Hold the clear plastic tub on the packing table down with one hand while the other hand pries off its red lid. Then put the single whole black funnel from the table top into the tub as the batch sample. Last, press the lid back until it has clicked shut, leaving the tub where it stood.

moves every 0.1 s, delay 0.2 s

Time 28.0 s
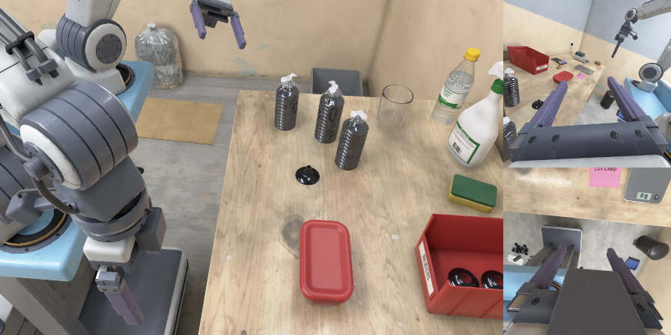C549 R465617309500600500491500400080e407529348 L483616445522508403412459476080e447546479

hold
R503503503502501499500 L502503496501501500500
R508509508505501499493 L506507491503502499500
R517519516510503497500 L513515481506503497500
R526529525515504496496 L520523471509505496500
R533537531518505494500 L526530462512507495500
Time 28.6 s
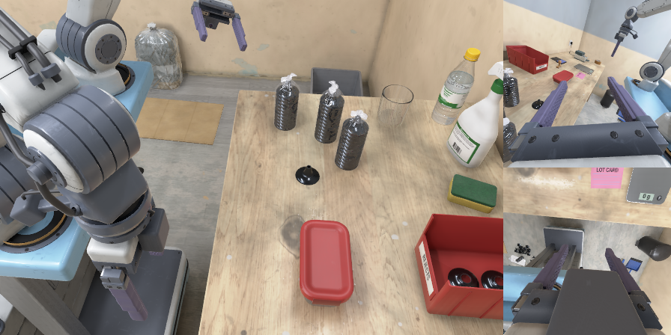C549 R466618310501600503490503401073e408529348 L484617443521509403411460477080e448546479

R537540534521506493495 L529534458514508494500
R538540535522507493500 L530535457514508494500
R537539535522507493495 L530536457514507494500
R537538534522507493500 L531536457514507494500
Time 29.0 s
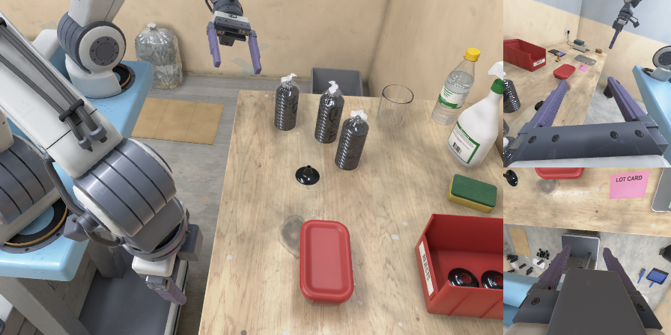C549 R475628319506598519486520403064e417530342 L491625433515519403408466479080e456547473

R536537534522507493496 L531536456515507494500
R535536532523507492500 L531535457515508493500
R535535531523507492495 L531535457515508494500
R534533530523507492500 L531535457514507494500
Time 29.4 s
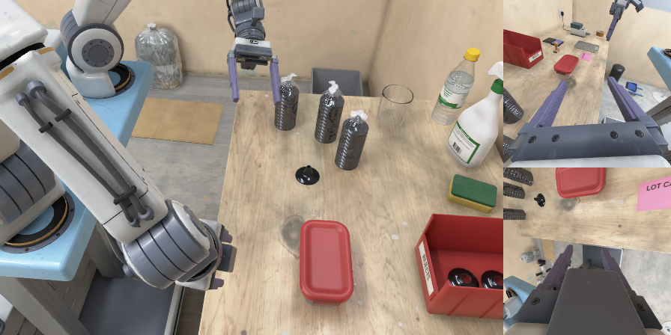C549 R488642331516588544481547414055e431534333 L502638418508535407404477483080e465550464

R533532529522507492495 L531535457514507494500
R532530528522507492500 L531535457514507493500
R531528527522507492496 L532536458514508493500
R530526525523507492500 L532535458514508493500
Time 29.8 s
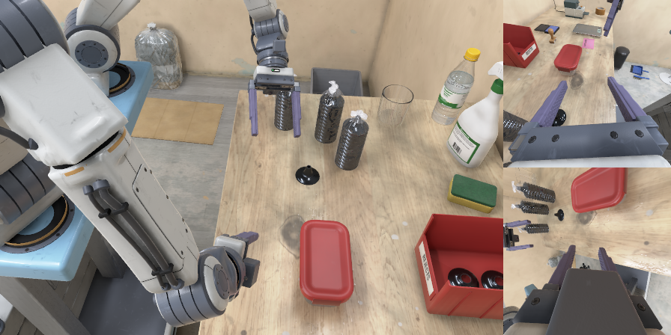C549 R497651340525575561480566427045e446543323 L511648406503547412402484488080e473554454

R528524524523507493493 L532535458514507494500
R526522521523507493500 L531535458514507494500
R523519519522507493500 L531534458514507494500
R519515515519506493500 L528530463513507494500
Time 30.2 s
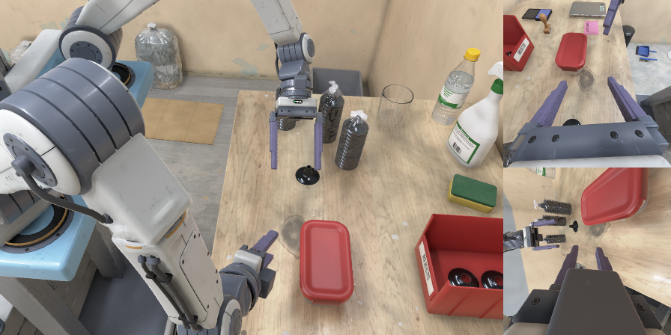C549 R506660348535556575481583447034e460557315 L521659392499560420400492496080e481560442

R514510511515505494500 L522524471510505495500
R508506507510504496500 L515516481507503496500
R504503503
hold
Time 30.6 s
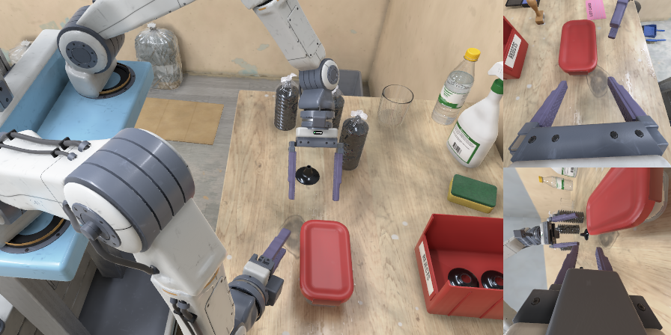C549 R513666354544534583485594469034e470572310 L531670379497572430400499503080e485567431

R500500500501500500500
hold
hold
hold
hold
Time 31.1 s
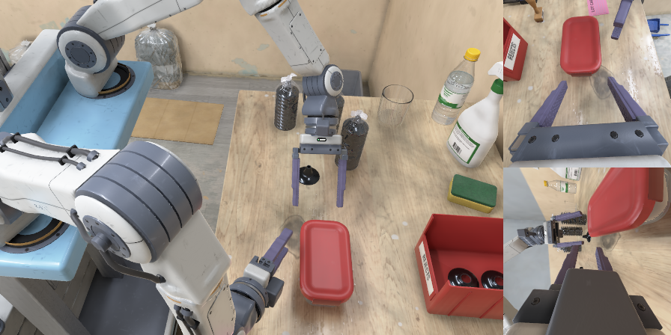C549 R514666354545531584485595473034e471575310 L532671378497573432400500504080e486569429

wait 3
R501503502502500499500 L501504497499501500500
R502507504505501497495 L503510493498502501500
R505515509509502495500 L506519487495503501500
R507520511513503492500 L508526482494503501500
R509522513514503492500 L507527479493503501500
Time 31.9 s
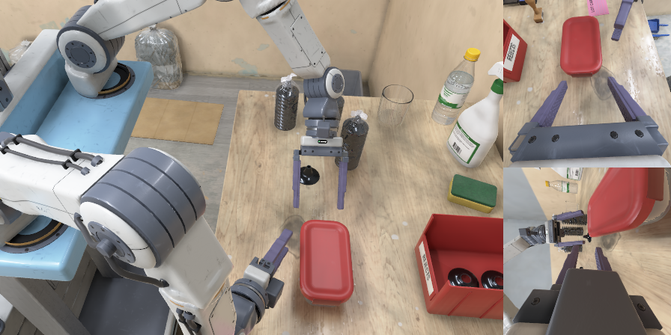C549 R514667355546529584486596475032e472577309 L532672377497573431400500505080e487570428

R509520512514503492500 L505525477494502500500
R510513511511502494500 L501520477495501500500
R511507509508502495500 L500517477496501500500
R512503508506501496500 L499515478496500500500
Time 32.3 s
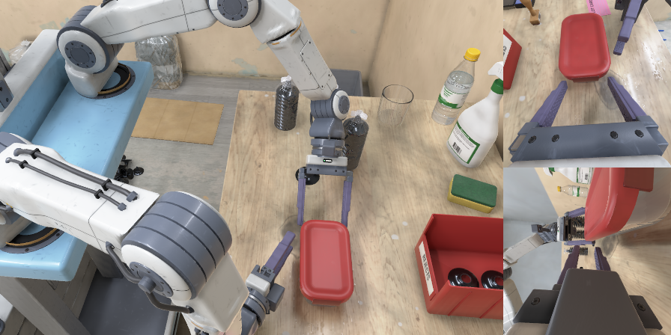C549 R517674359550511586494599491029e478592308 L535681370494567426400499508080e492581426

R512501507 L498513479496500500500
R510501505503500498500 L498510483
R507500503 L499507487498500500500
R504500502
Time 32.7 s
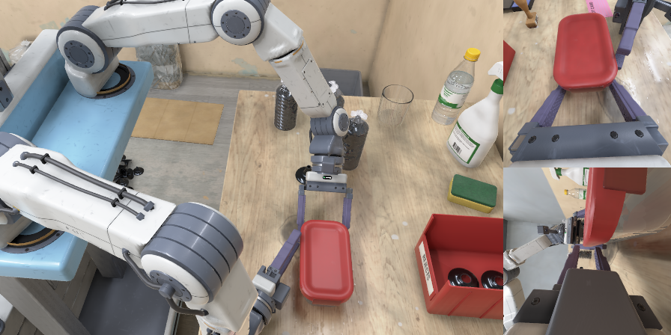C549 R521675362551503586498600497029e481600310 L534686363493564424400500509080e493588423

R502500501501500500500
hold
hold
hold
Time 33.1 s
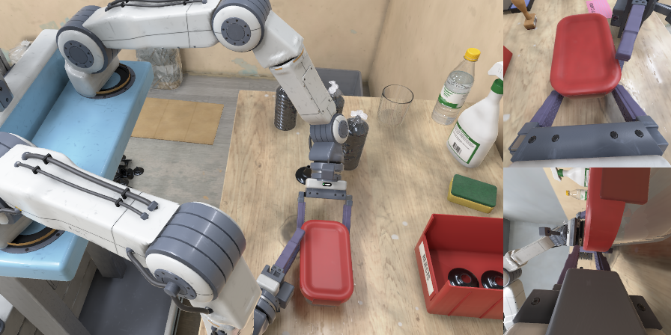C549 R522675362551502586499600499029e482601312 L534687361493563423400500509080e494590421

R500500500500500500471 L500500500500500500460
L500500500500500500460
L500500500500500500460
L500500500500500500490
L500501500500500500490
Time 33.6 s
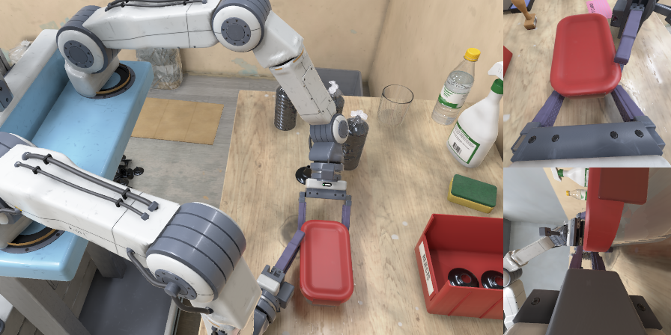C549 R522675362551501586499600499016e482602312 L534687361493563423400500509076e494590421

R500499500 L500502500500500500490
R500498500 L500503500
R500496500
R499494500500500499500 L500504500
R499494500500500497500 L500504500500500500500
R499497500499500494500
R499497500498500490500
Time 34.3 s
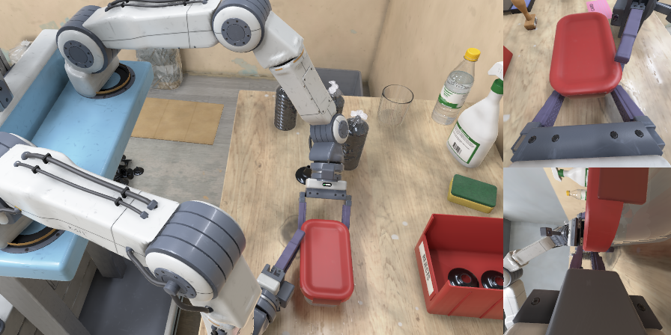C549 R522675362551501586499600499016e482601312 L534687361493563423400500509076e494590421

R499499500497500488500
R499500500496500486500
R499500500496500486500
R499500500496500489500
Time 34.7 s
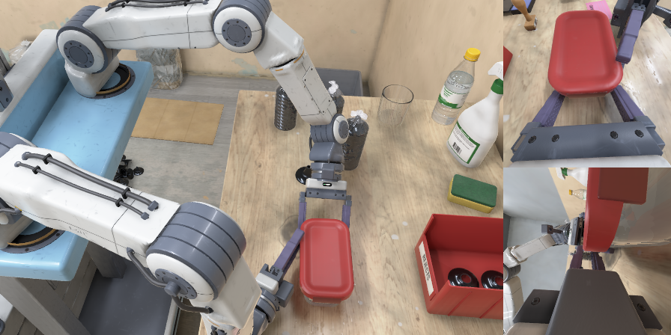C549 R522675363551500586506600496016e482602312 L534687360493562422400500509076e494591421

R499500500497500492500
hold
hold
hold
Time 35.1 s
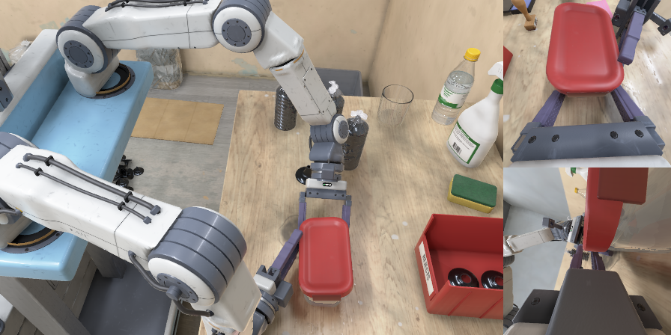C549 R522675363551497586518598492016e482604312 L534687360493562422400500509076e494591421

hold
R499499500
R497499501
R495499501
R492498502
R491491501501499501500
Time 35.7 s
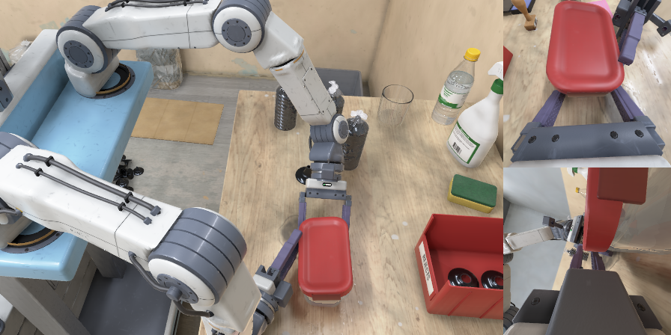C549 R522675363551497586521597491016e482604311 L534687360493562422400500509076e494591421

R491483499502499502500
R493478494501500504500
R494476489500500506500 L499504500501500500510
R494480478498500507500
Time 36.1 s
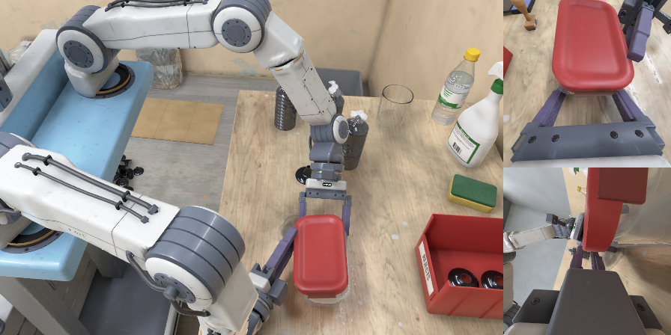C549 R519674363551497586520598492015e481602311 L534687360493563422400500509076e494591421

R493485467496500508500
R493491457494501509500
R493494452493501510500 L500499501
R493495450493501510500 L501498504
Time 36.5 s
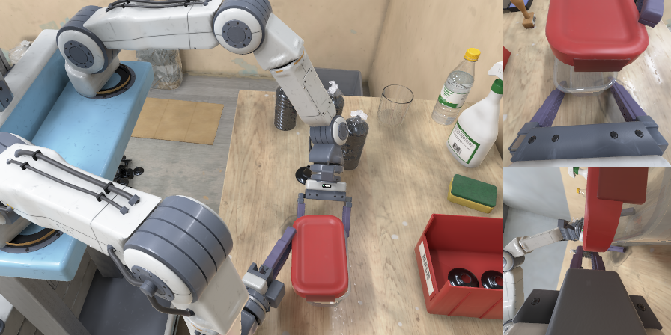C549 R517666357551501586513599491015e477592307 L534689360493563423400500509080e494591421

R493495449493501510500 L501494508501500500500
R493496449492501510500 L502489515502500500500
R493496451492501510500 L502483522504500500500
R494497459494501508500 L500476530506500499500
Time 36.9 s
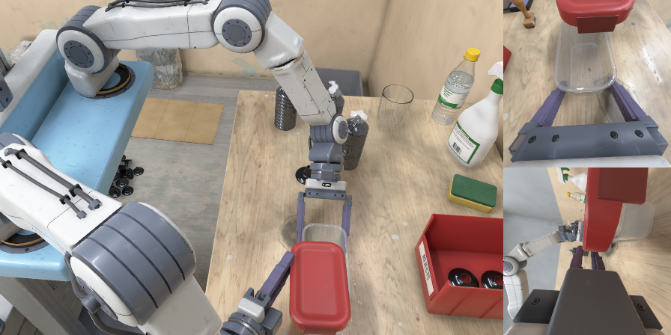C549 R515664342551513585502599483015e469584299 L534688361493563423400500509080e494590421

R496497469495501506500 L499471535507499499493
R497498482497501504500 L497471538507495499500
R499499491 L496475541506491500488
L495483542504486500500
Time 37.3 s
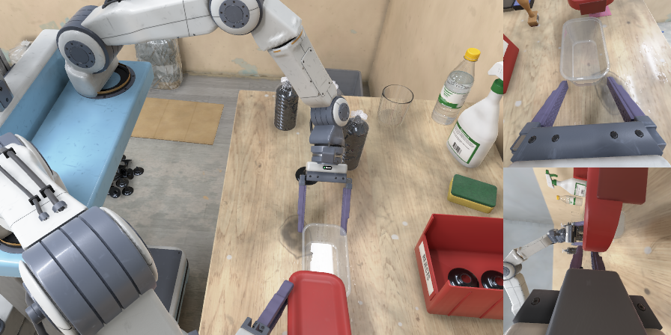C549 R513663328550524583493597476015e462579294 L535681369494567426400500509073e492582425

L495490543502481500490
L495495543501478500500
L495496543500477500493
L496497543500476501500
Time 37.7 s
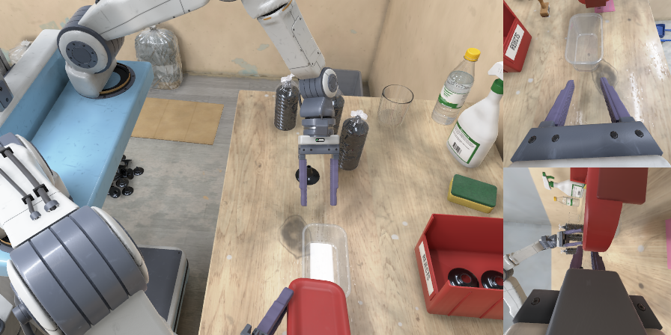C549 R513663325550527582490596475015e461578294 L533675383503571430400500495051e488571432

L496497544500476501496
L495498544500476500500
L495498544500476500496
L495498544500477500500
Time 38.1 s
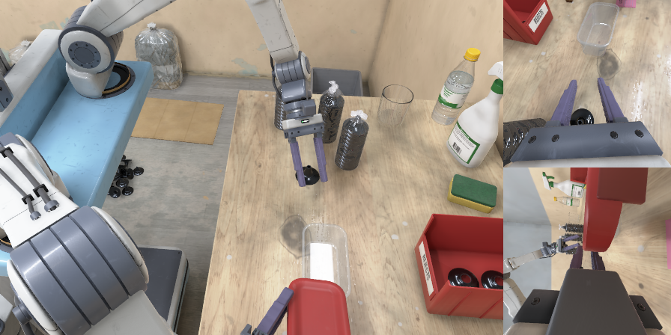C549 R513663325550526582490596475015e461578294 L532674395519571432404500473040e483564439

L496498542500478500500
L496498535500482500500
L497499526501486500500
L498499516
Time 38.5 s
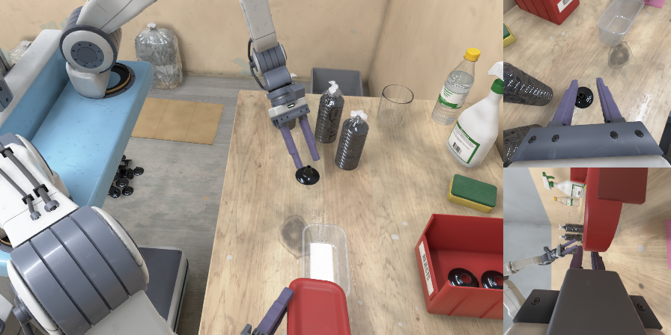C549 R513663326550526582491596475015e461578294 L530673410538571440416500446036e480559446

hold
hold
hold
hold
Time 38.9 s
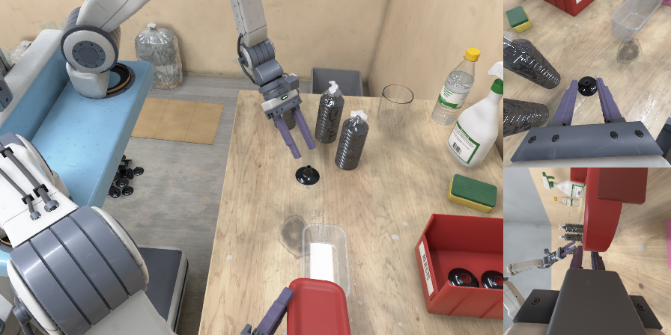C549 R513663325550526582491596475015e461578294 L530673417545571446423500437036e478557449

L501503499
L502506497499500500494
L504513496
L506519494
L508523493500499500500
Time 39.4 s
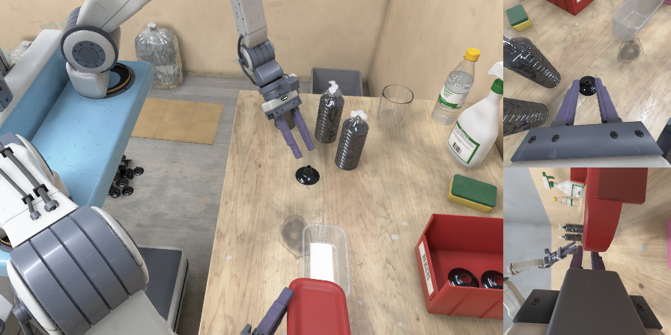C549 R513663325551527582490596475015e461578294 L530674417545571446423500436030e478558449

L508524493
L507520494
L504515496
L503509498
